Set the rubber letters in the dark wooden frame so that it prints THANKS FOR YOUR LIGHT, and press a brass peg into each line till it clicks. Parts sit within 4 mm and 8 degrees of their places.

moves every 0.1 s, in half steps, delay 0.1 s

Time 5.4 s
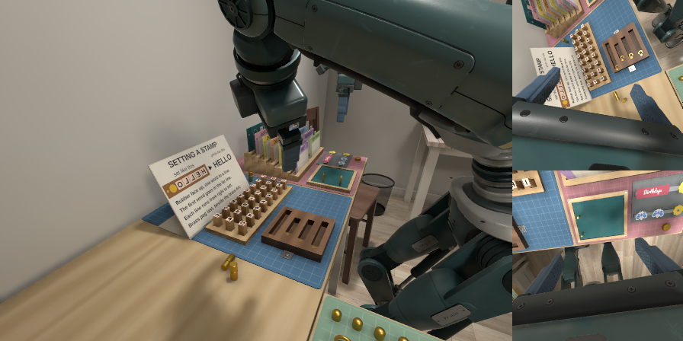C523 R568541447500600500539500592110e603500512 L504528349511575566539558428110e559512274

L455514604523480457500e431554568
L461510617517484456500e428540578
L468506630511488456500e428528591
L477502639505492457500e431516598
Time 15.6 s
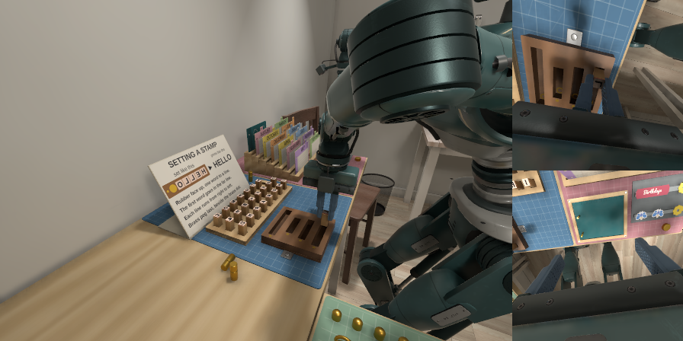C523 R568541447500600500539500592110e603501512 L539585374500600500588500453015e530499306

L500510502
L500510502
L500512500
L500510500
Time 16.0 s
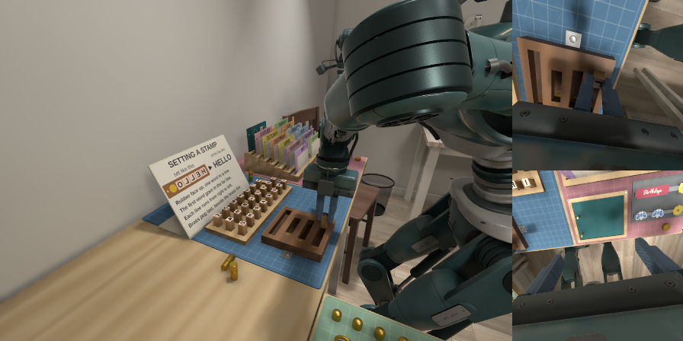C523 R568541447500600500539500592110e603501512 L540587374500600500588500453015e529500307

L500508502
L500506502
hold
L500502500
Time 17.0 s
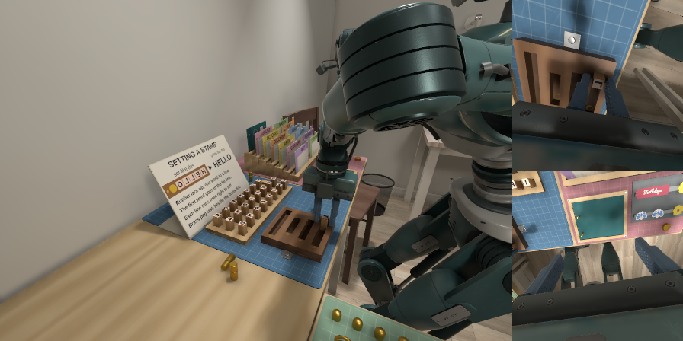C523 R568541447500600500539500592110e603501512 L540589374500600500588500452023e529501308

L502488500
L502466500
L494456517
L481462546
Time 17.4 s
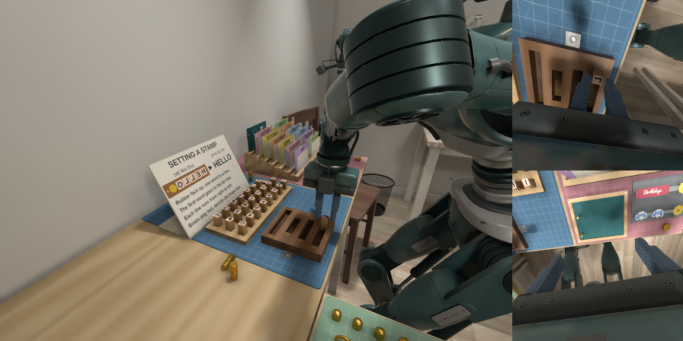C523 R568541447500600500539500592110e603501512 L540584375500600500588500452023e529500307

L472478572
L467490586
L466496590e476496589
L464498593502498500500e482498589
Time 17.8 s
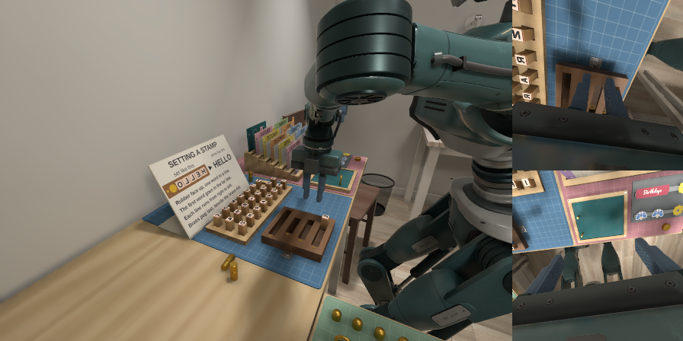C523 R568541447500600500539500592110e603501512 L533580390500600499588500452023e525497319

L466500592502498500503
L466500592
L464500591
L464500593
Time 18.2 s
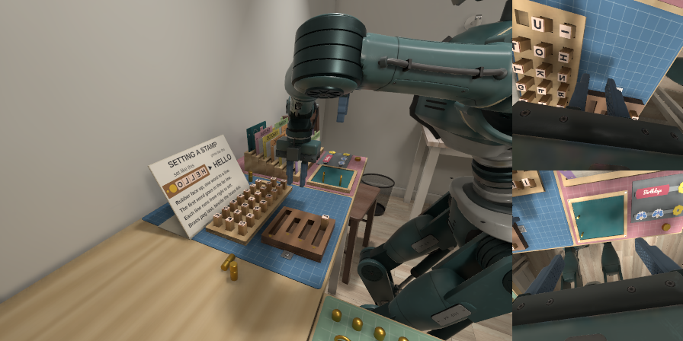C523 R568541447500600500539500592110e603501512 L526580410500600500588500453026e521498338

L471506580
L478520555
L487522530
L495512513
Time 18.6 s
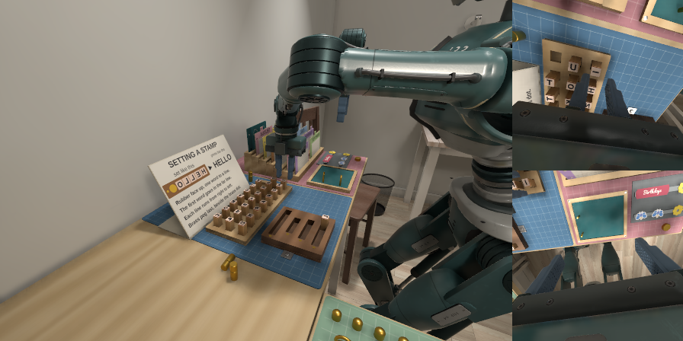C523 R568541447500600500539500592110e603501512 L520583424500600500588500453026e522502353

hold
hold
hold
L498512498
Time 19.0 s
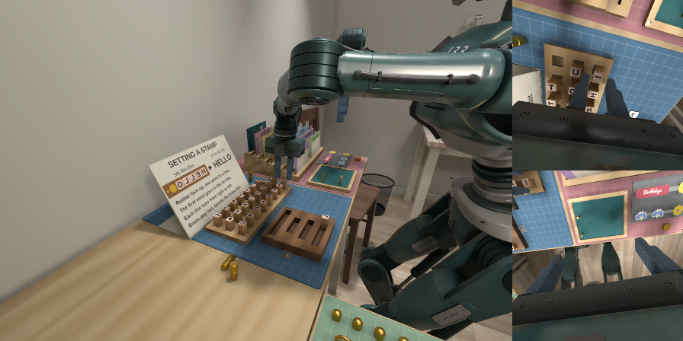C523 R568541447500600500539500592110e603501512 L520583425500600500588500453026e522503355

L500524498
L500528500
L500522500
L500512500
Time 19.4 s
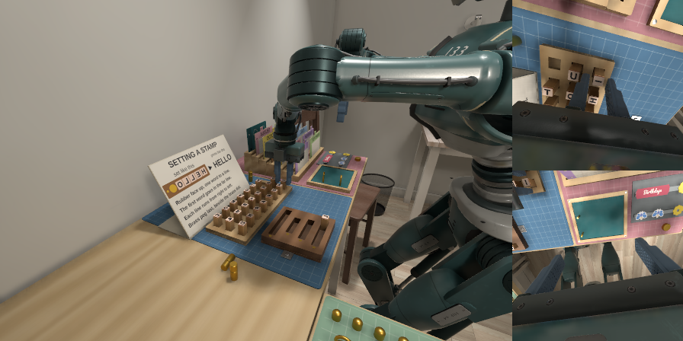C523 R568541447500600500539500592110e603501512 L519588425500600500588500453026e522505355

hold
hold
L500500500500500500497
L500500500500500500497
hold
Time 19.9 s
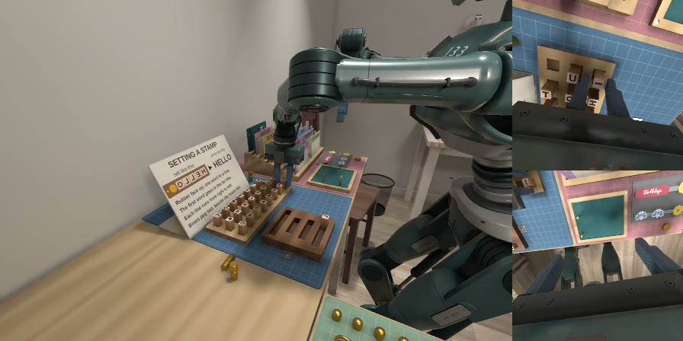C523 R568541447500600500539500592110e603501512 L519589425500600500588500453023e522506355

L500500500500500500477
hold
hold
L500496500
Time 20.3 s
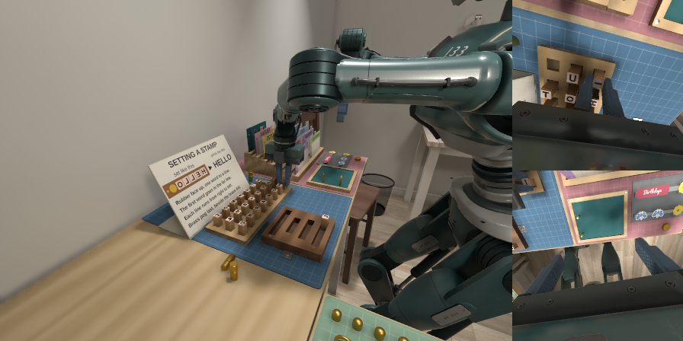C523 R568541447500600500539500592110e603501512 L519589425500600500588500453015e522506355

L500478500
L500456496
L504442479
L509440457
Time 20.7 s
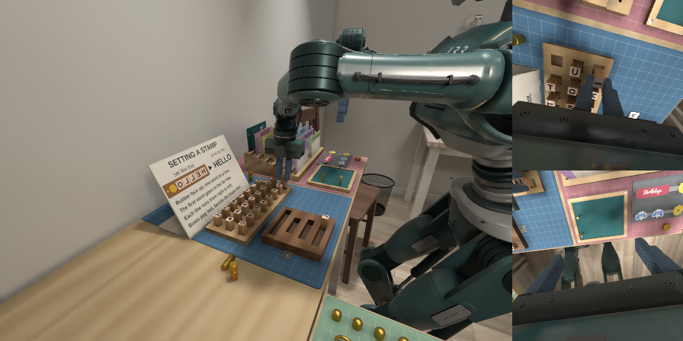C523 R568541447500600500539500592110e603501512 L519583424499600500588501453015e522504354

L516462430e496464432
L520486411e499474418
L521500403
L521502401
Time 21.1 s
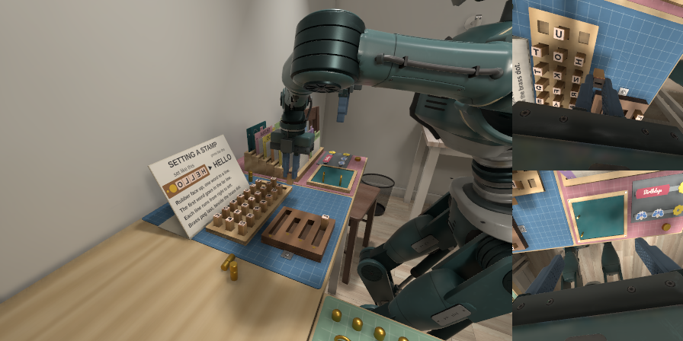C523 R568541447500600500539500592110e603501512 L523576409499600501588501453015e522496340

L523502401
L523502401
L521502401498502500500
L521504403e534500406
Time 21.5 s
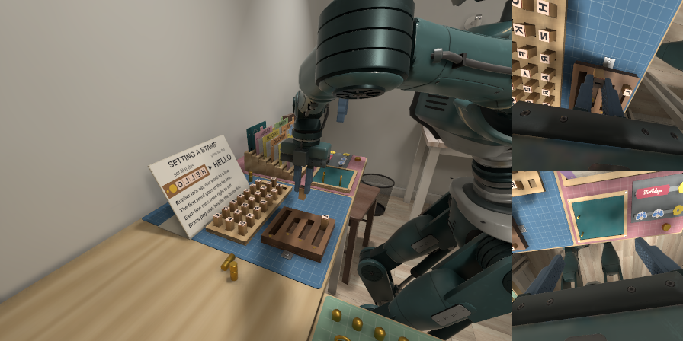C523 R568541447500600500539500592110e603501512 L528576388500600501588501453015e525496319

L527512415e535504418
L530522430e531514436
L532532458e516518466
L526536483e501516494
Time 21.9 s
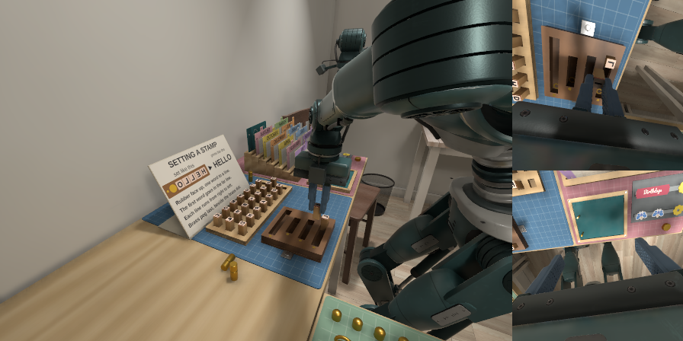C523 R568541447500600500539500592110e603501512 L534579371500600500588500452015e532497302

L516524498
hold
hold
hold
L498502500
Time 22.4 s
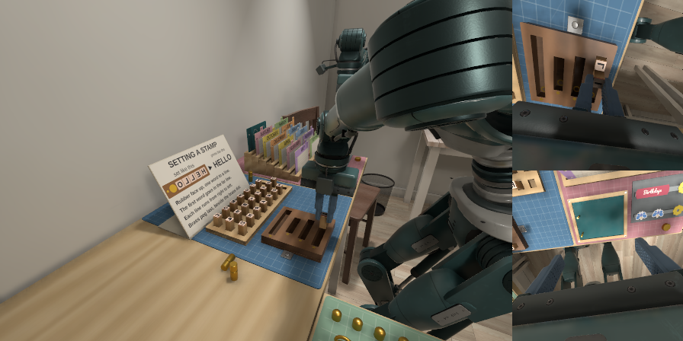C523 R568541447500600500539500592110e603501512 L538583370500600500588500452015e532500301

L500506502
L500508502
L500510502
L500512500
